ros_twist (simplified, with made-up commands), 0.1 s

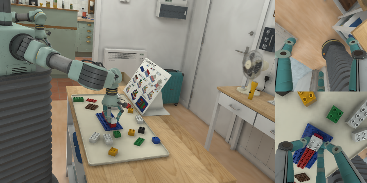R 330 -450 51, 1 -2 -100, -91 41 -2, 17, tips 0 -40 146, 5 1 147, -5 1 147. L 417 407 230, 0 0 -100, 71 -71 0, 142, tips 0 82 147, 71 -41 147, -71 -41 147. Base. Camera -472 -1247 648, 73 58 -35, 65 -75 12

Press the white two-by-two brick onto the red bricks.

right_twist: {linear: {x: -0.001, y: -0.009, z: 0.001}, angular: {x: 0.00, y: 0.00, z: 0.00}}
right_gripper: {position: 0.036}
right_thumb: {thumb_x: 0.000, thumb_y: 0.000, thumb_z: 0.000}
right_index: {index_x: 0.000, index_y: 0.000, index_z: 0.000}
right_middle: {middle_x: 0.000, middle_y: 0.000, middle_z: 0.000}
left_twist: {linear: {x: 0.000, y: 0.000, z: 0.000}, angular: {x: 0.00, y: 0.00, z: 0.00}}
left_gripper: {position: 0.142}
left_thumb: {thumb_x: 0.000, thumb_y: 0.000, thumb_z: 0.000}
left_index: {index_x: 0.000, index_y: 0.000, index_z: 0.000}
left_middle: {middle_x: 0.000, middle_y: 0.000, middle_z: 0.000}
cmd_vel: {linear: {x: 0.000, y: 0.000}, angular: {z: 0.00}}
